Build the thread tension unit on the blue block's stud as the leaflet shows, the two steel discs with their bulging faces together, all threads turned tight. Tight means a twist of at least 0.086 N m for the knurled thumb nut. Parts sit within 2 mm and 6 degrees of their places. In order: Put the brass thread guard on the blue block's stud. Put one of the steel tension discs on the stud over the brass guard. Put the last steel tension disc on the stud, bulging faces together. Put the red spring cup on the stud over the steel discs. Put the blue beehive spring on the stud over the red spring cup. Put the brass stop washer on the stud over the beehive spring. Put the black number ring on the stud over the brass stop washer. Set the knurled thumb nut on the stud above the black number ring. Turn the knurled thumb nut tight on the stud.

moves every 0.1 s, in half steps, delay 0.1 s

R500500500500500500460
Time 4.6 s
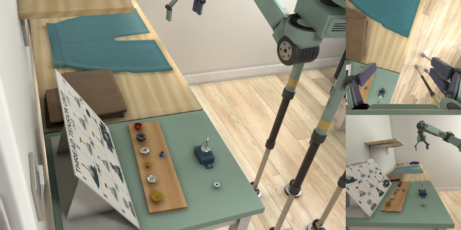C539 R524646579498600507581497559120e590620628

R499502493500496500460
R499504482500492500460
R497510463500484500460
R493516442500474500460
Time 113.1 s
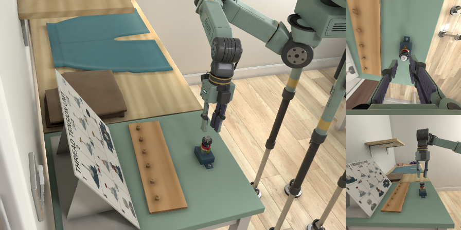C539 R546682474495598480590513541029e548625580

R503470519465486511500
R503474519465486509500
R500476520465486509500
R502478521465486509500
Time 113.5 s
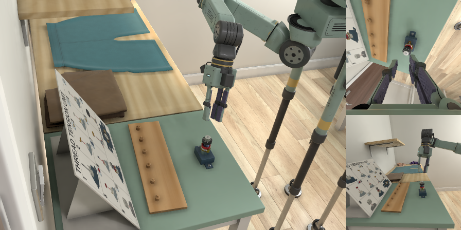C539 R547676478491589455584530544029e552634598

R502480521465486511500
R502480521465486511500
R500478520465488509500
R501480518467488510500
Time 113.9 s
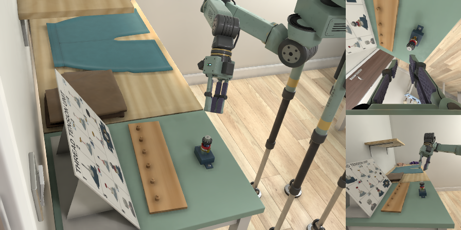C539 R547671483491575434577547542029e559650612

R502482516470488509500
R501488512480492506500e524568526
R499494506489496504500e511542509
R499498502495498502500
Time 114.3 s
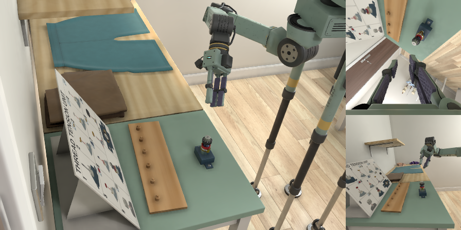C539 R547668486492561421572558538029e564663618

R499498502496498500500
R502498501
hold
hold
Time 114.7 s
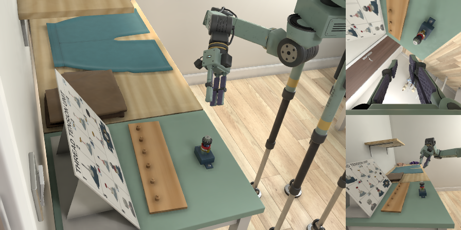C539 R547668486493559419571560537029e565665618

R500500500
hold
hold
hold
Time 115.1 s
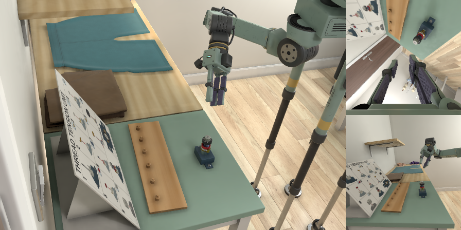C539 R547668486493559419571560537029e565665618

hold
hold
hold
hold
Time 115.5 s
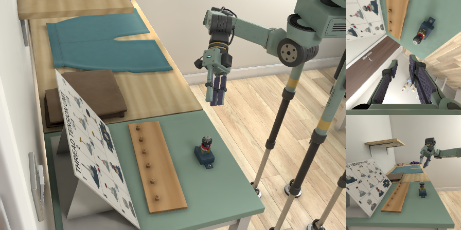C539 R547668486493559419571559537029e565665618

done
